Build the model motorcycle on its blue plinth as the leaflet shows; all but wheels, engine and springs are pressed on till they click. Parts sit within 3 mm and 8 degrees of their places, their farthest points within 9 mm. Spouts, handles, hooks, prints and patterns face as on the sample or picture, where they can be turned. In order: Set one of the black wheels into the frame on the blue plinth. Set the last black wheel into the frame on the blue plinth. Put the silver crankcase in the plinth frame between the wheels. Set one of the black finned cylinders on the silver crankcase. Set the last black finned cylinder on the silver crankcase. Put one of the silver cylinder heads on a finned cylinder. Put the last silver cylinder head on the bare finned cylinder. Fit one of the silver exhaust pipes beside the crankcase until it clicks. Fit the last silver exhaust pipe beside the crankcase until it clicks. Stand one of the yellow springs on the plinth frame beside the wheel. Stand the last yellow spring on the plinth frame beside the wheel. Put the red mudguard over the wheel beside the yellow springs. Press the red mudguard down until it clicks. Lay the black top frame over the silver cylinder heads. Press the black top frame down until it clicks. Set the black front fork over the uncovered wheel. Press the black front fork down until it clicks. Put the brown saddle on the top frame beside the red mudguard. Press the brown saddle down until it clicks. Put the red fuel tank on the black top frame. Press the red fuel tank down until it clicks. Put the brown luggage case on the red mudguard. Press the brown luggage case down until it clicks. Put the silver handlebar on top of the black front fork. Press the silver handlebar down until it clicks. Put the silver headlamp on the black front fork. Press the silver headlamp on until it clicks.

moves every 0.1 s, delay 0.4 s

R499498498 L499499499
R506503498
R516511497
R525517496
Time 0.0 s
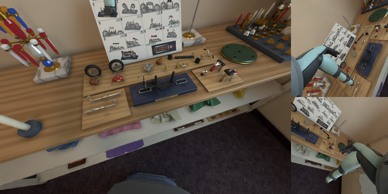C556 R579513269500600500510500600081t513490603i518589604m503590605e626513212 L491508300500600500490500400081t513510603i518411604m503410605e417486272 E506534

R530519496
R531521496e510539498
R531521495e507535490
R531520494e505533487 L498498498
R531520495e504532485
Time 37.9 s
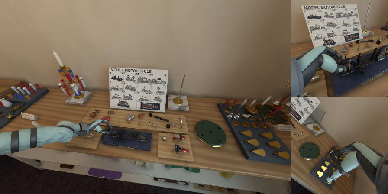C541 R622556295500600499510501599081t513490603i518589604m503590605e634547209 L447628328565576492486502401010t513472605i520449605m506450605e371559264 E506534

Lt500502500i500499500m500497500
hold
hold
L499497499i500499500m499500500
L498493499
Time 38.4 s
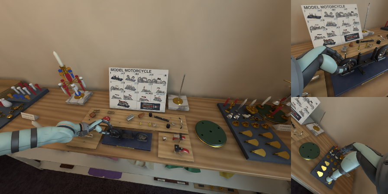C541 R622556295500600499510501599081t513490603i518589604m503590605e634547209 L448628328565576492486502401016t512475605i520446605m506446605e371559263 E506534

L496489500
L496488499
L496488499
L498492499
hold
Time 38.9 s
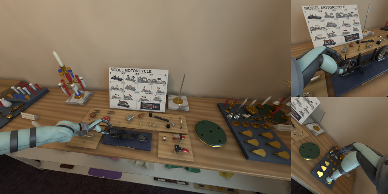C541 R622556295500600499510501599081t513490603i518589604m503590605e634547209 L447627328565576492486502401019t512476605i520445605m505445605e371558263 E506534

hold
hold
L499486499
L500475499500499501500
L502480497500497505500
L502490497500494509500
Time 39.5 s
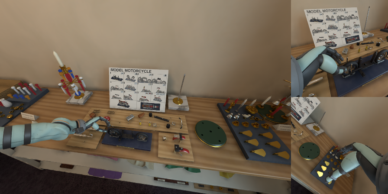C541 R622556295500600499510501599081t513490603i518589604m503590605e634547209 L446623328565576492486502401019t512476605i520445605m505445605e371552264 E506534

L500494499501492511500
L501495499501490515500
L503496499499485522500
L503497499498482526500
L503497500496481527500
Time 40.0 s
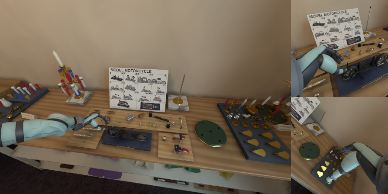C541 R622556295500600499510501599081t513490603i518589604m503590605e634547209 L446616328559580495490501400019t512476605i520445605m505445605e370549261 E506534

L503498499495483525500
L503498499494487522500
L502498499495491515500
L501499499498496507500
hold
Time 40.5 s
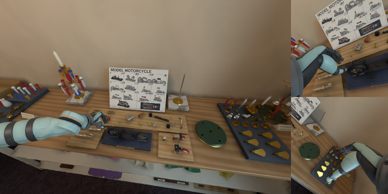C541 R622556295500600499510501599081t513490603i518589604m503590605e634547209 L446615328527596504515500401019t512476605i520445605m505445605e374559271 E506534

hold
hold
hold
hold
L499499499
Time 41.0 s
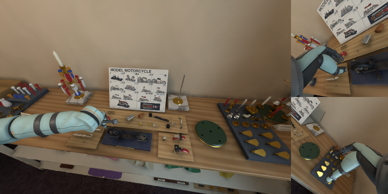C542 R622556295500600499510501599081t513490603i518589604m503590605e634547209 L446615328500600501533501406019t512476605i520445605m505445605e382563282 E506534

hold
hold
B500499500
L499499499 B500493500
B500482500
B501469500
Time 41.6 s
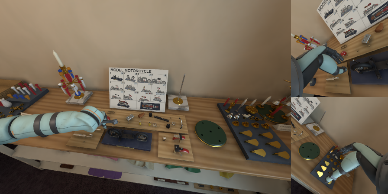C542 R622556295500600499510501599081t513490603i518589604m503590605e634547209 L446615328500600500533500406019t512476605i520445605m505445605e383563282 E506534

B501458500
B500449499
B500443499
B501439500
B501438500
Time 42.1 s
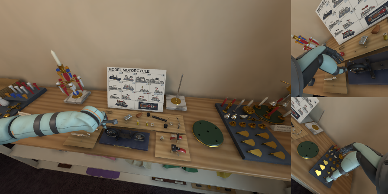C542 R622555295501600499510501599081t513490603i518589604m503590605e639547208 L447615328501600500533500406019t512476605i520445605m505445605e388563282 E506534

B501440499
B501445499
B501453500
B501463500
B500475500
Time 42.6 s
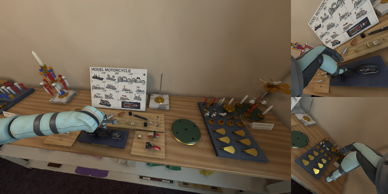C541 R622556295500600500510500599081t513490603i518589604m503590605e637547209 L446615328500600500533500406019t512476605i520445605m505445605e386563282 E506534

B500487500
hold
hold
hold
hold
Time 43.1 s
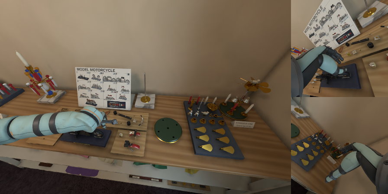C541 R621556295499600499510501599081t513490603i518589604m503590605e632546209 L444615328499600500533500406019t512476605i520445605m505445605e380563282 E506534

hold
hold
hold
hold
hold
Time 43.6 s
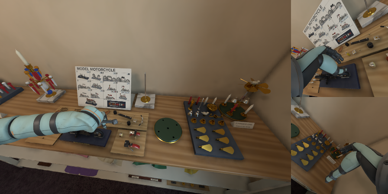C542 R622556295500600499510501599081t513490603i518589604m503590605e635547209 L446615328500600500533500406019t512476605i520445605m505445605e383563282 E506534

E510504
E535513
E566524
E588532
E589532
